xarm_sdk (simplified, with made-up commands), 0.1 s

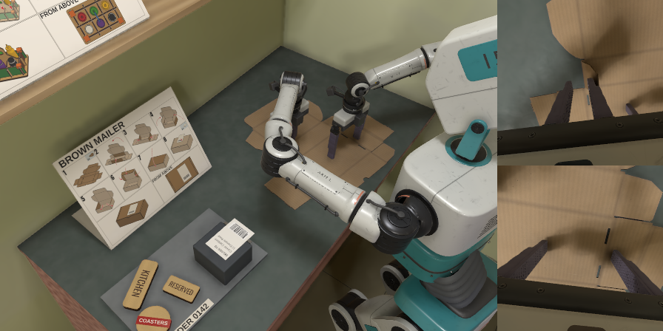R 485 -82 15, 1 0 -100, 13 -99 0, 128. L 559 114 63, 0 0 -100, 13 -99 0, 30. Base. Camera -247 830 1130, 56 -39 -74, -57 -82 0
right.set_servo_cartesian([484.6, -81.8, 14.8, -180.0, -0.5, 7.7])
right.set_gripper_position(849)
left.set_servo_cartesian([559.3, 114.3, 63.1, 179.7, -0.1, 7.7])
left.set_gripper_position(198)
base.move(0.0, 0.0, 0.0)

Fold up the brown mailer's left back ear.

right.set_servo_cartesian([484.5, -82.1, 4.8, -179.8, -0.1, 7.8])
left.set_servo_cartesian([564.6, 92.2, 30.1, 180.1, -0.1, 7.5])
left.set_gripper_position(199)
base.move(0.0, 0.1, 0.0)
